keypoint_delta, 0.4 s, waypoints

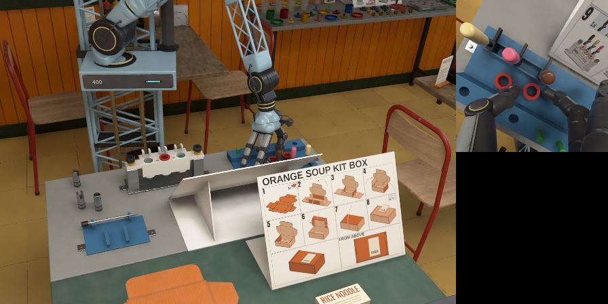R 194 945 1422, 19 97 -18, -68 0 -73, 42, tips 0 -34 176, 30 125 157, 0 31 178, -30 125 157. Base. Camera 1786, 2 55 83, 100 -3 0

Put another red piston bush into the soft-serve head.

R499513501498499497504499503t500503500i500501500m500497500r500500499 B500500500
